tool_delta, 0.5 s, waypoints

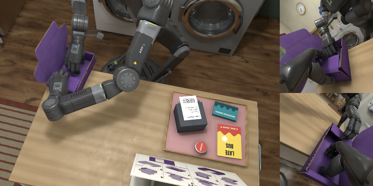R -236 1151 774, 0 100 1, -29 1 -96, 40, tips 15 20 124, 20 76 125, 4 73 125, -12 75 122, -28 77 109. L -278 1105 644, -3 88 47, 5 47 -88, 64, tips 15 -7 125, 21 -85 125, 4 -86 125, -12 -83 121, -28 -84 109. Base. Camera 1988, 4 87 48, 100 -5 0

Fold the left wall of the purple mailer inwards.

R499495513504500500502t500500500i501504501m499499500r500500500 L499508513476504512489t500495500i500505500m500505500r500504500l500504500 B500500500
